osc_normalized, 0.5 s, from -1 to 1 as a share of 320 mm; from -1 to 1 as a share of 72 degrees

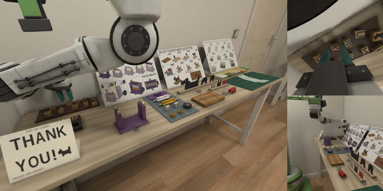R 845 210 57, 10 -5 -99, -40 -92 1, 40. Base. Camera 9 172 414, 76 -46 -46, -54 -84 -4

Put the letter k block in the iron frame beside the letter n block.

[-0.002, -0.001, -0.066, 0.008, -0.007, 0.004, 0.56, 0.000, 0.000, 0.000]
